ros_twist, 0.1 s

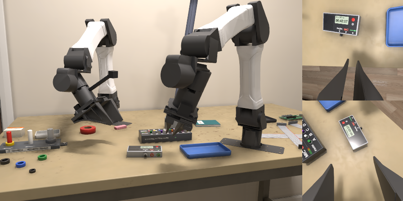R 318 -69 98, -6 61 -79, 97 23 10, 75. L 331 133 97, 2 -37 -93, -41 84 -35, 15. Camera 950 430 302, -85 -49 -18, -50 86 0

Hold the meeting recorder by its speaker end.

right_twist: {linear: {x: -0.002, y: 0.160, z: -0.057}, angular: {x: -0.03, y: -0.03, z: 0.63}}
right_gripper: {position: 0.075}
left_twist: {linear: {x: 0.005, y: -0.132, z: -0.058}, angular: {x: -0.01, y: 0.37, z: 0.03}}
left_gripper: {position: 0.015}
